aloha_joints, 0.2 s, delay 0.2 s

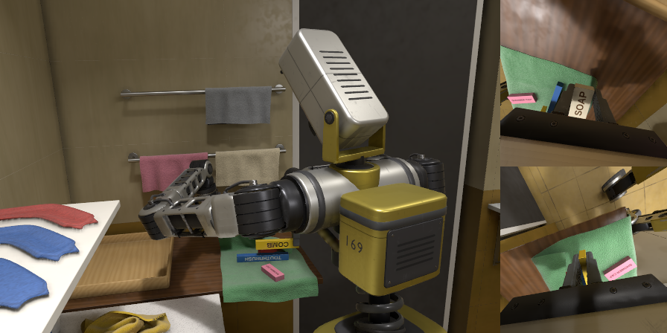R joints 80 29 -89 111 80 -89 14, 378 -67 74, 0 0 -100, -93 37 0, 11. L joints 72 32 -64 79 78 -94 -58, 531 150 109, 2 -18 -98, 98 -19 6, 35. Torso joints 412. Base. Camera -528 501 571, 89 -41 -23, -42 -91 -3
[1.250, 0.551, -1.121, 1.376, 1.366, -1.637, -1.021, 0.32, 1.398, 0.510, -1.557, 1.934, 1.405, -1.553, 0.237, 0.10, 0.412, 0.000, 0.000, 0.000]

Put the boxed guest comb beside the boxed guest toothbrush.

[1.272, 0.441, -1.139, 1.172, 1.288, -1.520, -1.247, 0.27, 1.399, 0.511, -1.557, 1.933, 1.405, -1.553, 0.235, 0.06, 0.412, 0.000, 0.000, 0.000]
